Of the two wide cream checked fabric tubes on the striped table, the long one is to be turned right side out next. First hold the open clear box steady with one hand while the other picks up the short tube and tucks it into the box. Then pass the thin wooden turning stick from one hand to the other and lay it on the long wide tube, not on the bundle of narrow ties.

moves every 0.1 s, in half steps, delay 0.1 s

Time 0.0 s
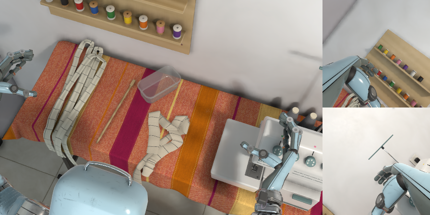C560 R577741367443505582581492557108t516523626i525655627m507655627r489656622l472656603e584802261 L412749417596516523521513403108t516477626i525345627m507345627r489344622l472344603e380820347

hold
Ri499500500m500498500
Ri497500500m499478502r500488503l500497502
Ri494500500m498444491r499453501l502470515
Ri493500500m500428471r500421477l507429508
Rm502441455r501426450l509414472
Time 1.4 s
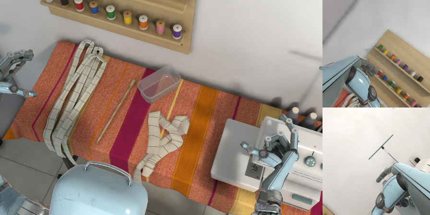C560 R577741367443505582581492558071t516524627i516654627m507569582r490563573l479561563e584802261 L412749417596516523521513403108t516477626i525345627m507345627r489344622l472344603e380820347

R470498540500486496500t500511500i500488500 L519516509514504511500
R456498558498480492500t500512500i500488500 L528524513519508518500
R446498569498476490500t500510500i500488500 L534528515523510520500
R441500573498474490500i500488500 L535530515525512521500
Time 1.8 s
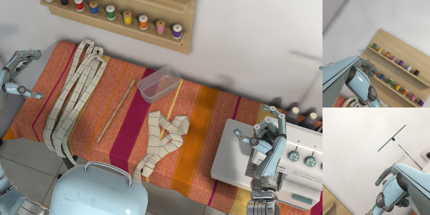C560 R569741377433509574573489567048t516538628i516636627m507569582r490563573l479561563e587798267 L417754419595524520514527405108t516477626i525345627m507345627r489344622l472344603e383824347

R439504574497474488500i500488500 L537530514525512521500
R437510573494476487500t500504498i500488500 L538530516525510521500
R435522569491478486500t500505499i500495500 L538530516525510521500
R434532563488482484500t500511500i500495500 L535530515525510521500
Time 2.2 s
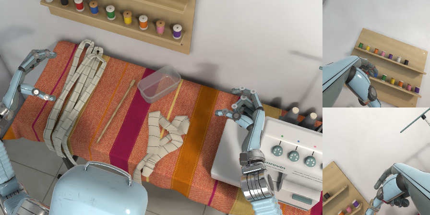C560 R554743393421518559557485581036t516543628i516621627m507569582r490563573l479561563e592789279 L425761423592536518500546411108t516477626i525345627m507345627r489344622l472344603e390829345

R437546553485488481500t500512500 L537530514526510523500
R440558543481492478500t500512499 L537530514524510524500
R444568530478496477500t499501500i500497500m500499499r500500498l501500499 L537530514523510522500e522506510
R448576517478502477500t499500500i500497500m500499496r500500496l501500497 L537530514525510521500
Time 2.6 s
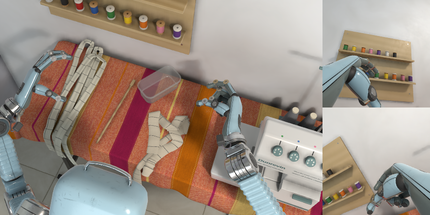C560 R540755404421537549548488587020t517557628i516618627m507570582r490563573l479561563e593784292 L434769426585548519483561422108t516477626i525345627m507345627r489344622l472344603e394831346

R457582507478506477500t499501500i500499500m500499499r500500499l501500500 L537530514526512523500
R462586498478510477500t499505500i500499500m500499497r500500498l500500499 L539530513526512523500
R465586492477512478500i500502500m501500500r500500501l500500502e490506540 L537530514525512521500
R468586488477512478500t499500500i500501500e485506544 L536528512525512521500
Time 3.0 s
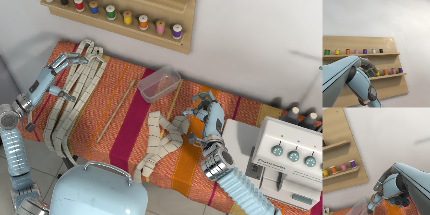C560 R531778404434560545553495585018t517558628i516616627m507569581r491563571l479561561e590785304 L443777430577559523463571440108t516477626i525345627m507345627r489344622l472344603e399832349

R470586487478514477500t499500500i500499500m500499498r500500499l501500500e480516551 L535526510526512519500
R470586487478514477500t499503499i500501500m500499500r500501500l501500501e471522557 L535526510526514519500
R471584489477512478500t499501500i500498500m500499499r500500499l501500500e468524559 L534524511526514519500
R472578491479512479500t499502500m501499496r500500497l501500498e464526556 L533522509526516519500
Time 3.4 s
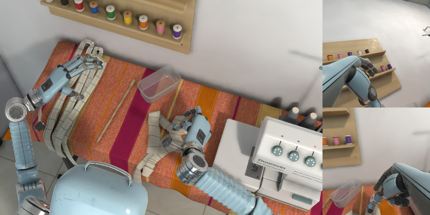C560 R525795402448575541560498580018t517558628i516616627m507570581r491563571l479561562e587789312 L450782433571564527449575458108t516477626i525345627m507345627r489344622l472344603e402831352

R477562493484510483500t499502500i500501500m500499500r500500501l501500501e468522546 L533522509525516517500
R484542494488506488500 L530520508525518517500
R491524495493504494500 L530520508525518517500
R497508499 L530518508525518515500
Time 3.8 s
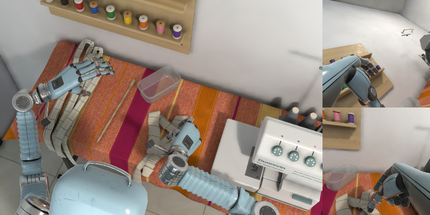C560 R522808400460584535565500576017t517559628i516617627m507570581r491563572l480561563e580793322 L457788435567568531435573481108t516477626i525345627m507345627r489344622l472344603e404828357

L529516506525520515500
L527514505525522515500
L527516505524522513500
L527516505524520513500
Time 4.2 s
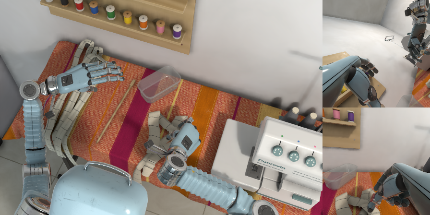C560 R522809400460585535565500576017t517559628i516617627m506570581r491563572l480561563e579794323 L463792437564569534426567506108t516477626i525345627m507345627r489344622l472344603e406824364

L527514505524520513500
L527514505524522513500
L527514505525522515500
L527514505525520515500
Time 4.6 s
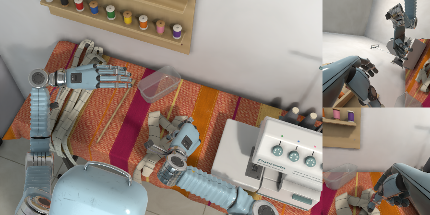C560 R522809400460585535565500576017t517559628i516617627m506570581r491563572l480561563e579794323 L469795438563568536423555531108t516477626i525345627m507345627r489344622l472344603e409818372

L527514505524520513500
L528514507524522513500
L528514507525522515500
L527514505526520514500
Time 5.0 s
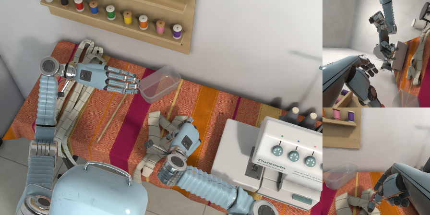C560 R522809400460585535565500576017t517559628i516617627m506570581r491563572l480561563e579794323 L475799440562568539425539553108t516477626i525345627m507345627r489344622l472344603e413810379

L527514505526520512500
L527516505524522513500
L525514506522520514500
L524512504522518514500
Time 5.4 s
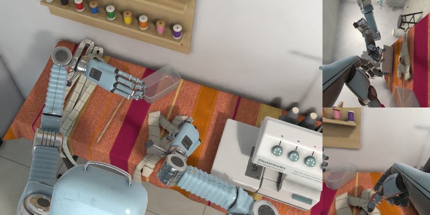C560 R522809400460585535565500576017t517559628i516617627m506570581r491563572l480561563e579794323 L482802441562566541432520571108t516477626i525345627m507345627r489344622l472344603e418802385

L520510504518516511500
L512508503512510508500
L507504501508506503500
L502500499503502501500
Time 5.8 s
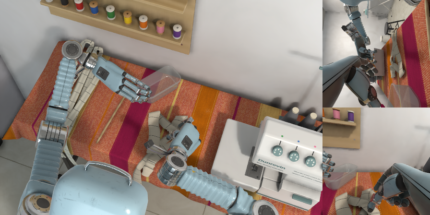C560 R522809400460585535565500576017t517559628i516617627m506570581r491563572l480561563e579794323 L485805442562566543440505580108t516477626i525345627m507345627r489344622l472344603e422796388

hold
L500498500
Lt500499500i500501500m500501500r500501500l500501501
L506508504t500495500i500505500m500505500r500505500l500503502
L515522509503498503500i500505500
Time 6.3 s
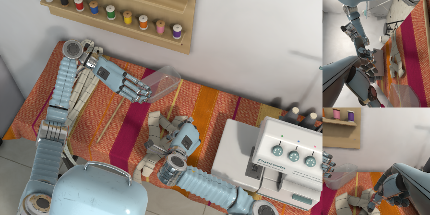C560 R522809400460585535565500576017t517559628i516617627m506570581r491563572l480561563e579794323 L485805442562566543439505579108t516477626i525345627m507345627r489344622l472344603e422795388

R498510496 L527540516506496504500t500499500i500501500m500501500r500504500l500502501
R495524494 L535556524507496506500t500497500i500502500m500501500
R491542491 L535556524507496506500t500499500i500501500
R488560488 L526546519t500497500i500503500m500502500
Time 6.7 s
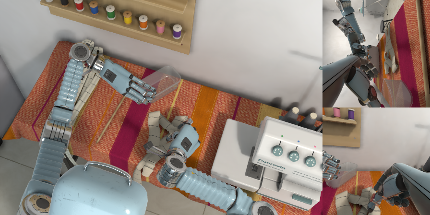C560 R521811400460585535565500576017t517559628i516617627m506570581r491563572l480561563e579796322 L491813446559566546438501578107t516473626i525349627m506349627r489350622l472348605e426795389

R488562488e494530483 L519536513503498501500t500499500i500501500l501502502
R492552493 L516532510i500501500r500501500l500500501
R496542495 L510522507t500496503i500512500m500512500r500512500l500511501
R496534495 L503506503t500490502l500512500
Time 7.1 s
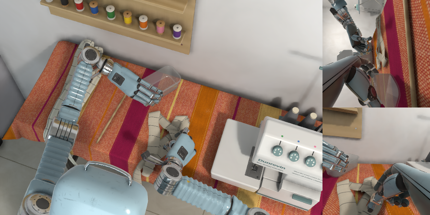C560 R519824398460585535565500576017t517559628i516617627m506570581r491563572l480561563e577802318 L496823450558566549437498577103t516471626i525351627m506350627r489350622l473348606e431794390

R498530496 L500500500t500487500i500512500m500512500r500512500
R499526498 Lt500490499i500511500m500512500r500495500l500509498
R500518500 Lt500498500i500505500m500505500l500504499
Ri500498500r499500499l500500499 Lt500506500i500505500m501500500l500504499
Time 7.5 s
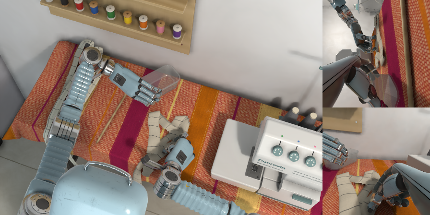C560 R519831397460584535565500576017t517559628i516617627m506570581r491563572l480561563e577806315 L496823450558566549437498577077t516461629i525367627m506366627r489361622l473363607e431793390

R499510498497500499500t499503500i500495500m501499496r499500496l500500497 Li500499500m500501500r500500499l500504500
Rt499504500i500493500r500499496l501500496 Lt500502500i500501500r500501500
Rr500500496l501500496 Lt500499500i500501500m500502500
Rt499504499m500499496r500500496l501500497 Lt500497499i500503500m500502500r500502501l500499500
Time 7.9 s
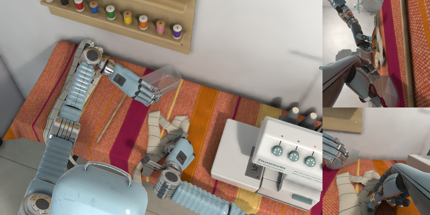C560 R519831397460584535565500576015t517560628i517613627m507570581r490562569l479561560e577806315 L496823450557566549437498577080t516466629i525370627m507367627r489356622l473369606e431793390

Ri500499500r500500496l501500497 Lt500497498r500501500l500501500
Rm500499496r500500496l501500497 Lm500502500
Ri500499501m501499496l500500498 Lt500497499m500502500r500501500l500502500
Rt498502500m501499496r499502499 Lm500503500
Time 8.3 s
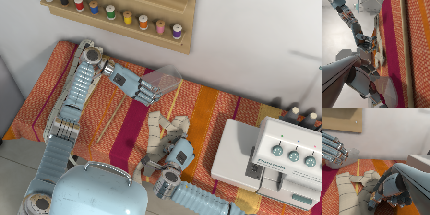C560 R519831397460585535565499576011t518563627i517611626m507569579r491562565l480561556e576806315 L496823450557566549437498577077t516464627i525372627m507368627r489357622l473370606e431793390

Rr499502501l501500502 Lt500496501i500503500m500505500l500503500
R497504499m500499497r499501502l501500503 Li500504500
Rt498505499i500493500
Rt499513498i502484498m501499496r500500499l501500500
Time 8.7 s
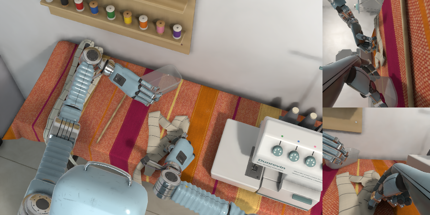C560 R519831397460585535566499576009t518565627i517611627m506569578r490563566l479561557e576806315 L496823450558566549437498577075t517462628i525372627m507369627r489358623l473373606e431793390

R499504498t500520496i503476494m501499496r500500497l501500497
Rt500523495i504477494m501499496r500500496
Rt499518493i502483495m500499496r500500496l500500497
R500500500t499512493i501489498r499500496l500500497
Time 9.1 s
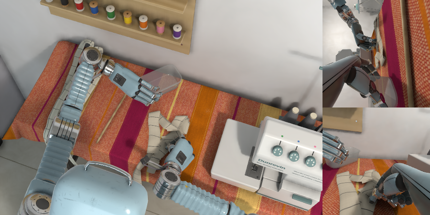C560 R518831397460585535565500576000t519578626i520594624m507568576r491563563l479562555e576806315 L496823450558566549437498577074t517462628i525373627m507369628r489358623l473373606e431793390

Rm501500496l500500497
Rt499518493i503483497m501499496r499501497l500501497
Rt499520493i503481496m501500496
Ri503482495r500502499
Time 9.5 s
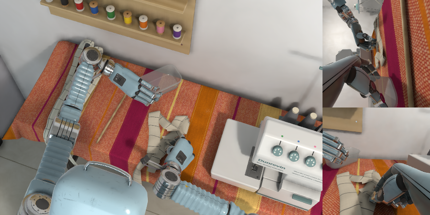C560 R518831397460585535565500576000t519578626i519593625m507568572r490563558l478563551e576806315 L496823450558566549437498577074t517462628i525373627m507369628r489358623l473373606e431793390

Rt499521491i503481493m501499496r500502499
Rm500500496
R500492500
R505476502t499520491e506482508
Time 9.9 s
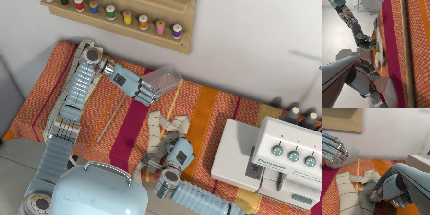C560 R518831397460585535565500576000t519578627i520593626m507570570r490564558l478563551e576806315 L496823450558566549437498577074t517462628i525373627m507369628r489358623l473373606e431793390

R508456503t499518492i502483494e510470513
R508444503t499514494i501487496m501499497r499501499l500500499e510468517
R508438507t498510496i500492498m501500496r499501498l500501498e507468521
R507432510t499509497i501493499m501499497r500501499l501500499e505464524
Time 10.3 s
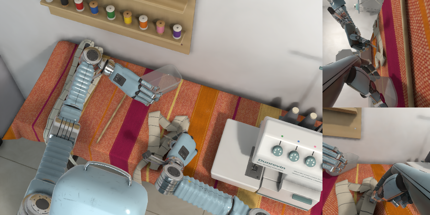C560 R520821398460585535565500576000t518578627i518593625m507571569r490565557l478563550e578801318 L496823450558566549437498577074t517462628i525373627m507369628r489358623l473373606e432793390

R506422517l501500500e503458531
R505412524m500498498r500500501e501452539
R505412540503500503500t499512496i502491498e497454537
R507422558509498505500t499514495i502488497
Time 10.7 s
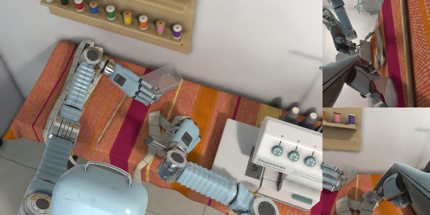C560 R521803403460585535565500576000t518577627i518593626m507572568r490565557l478563550e579792325 L496824450558566549437498577074t517462628i525373627m507369628r489358623l473373606e431793390

R508442575514498507500t499516494i502486496
R510466588517498508500t500519492i503483494
R511482596520498510500t500521491i504481493l501500501
R510488599523498511500t500522490i504479492e484514514
